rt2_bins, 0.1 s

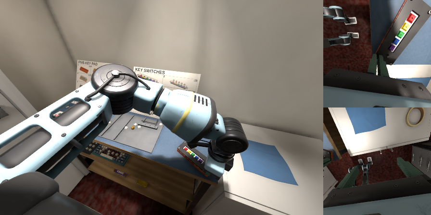R 415 -378 200, 0 0 -100, 0 -100 0, 110. L 425 -82 36, 0 0 -100, 97 -25 0, 5. Base. Camera 195 28 470, 76 25 -60, 32 -95 0

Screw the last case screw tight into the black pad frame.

0 128 128 128 128 128 128 0 128 128 128 128 128 91 255 128 128 128
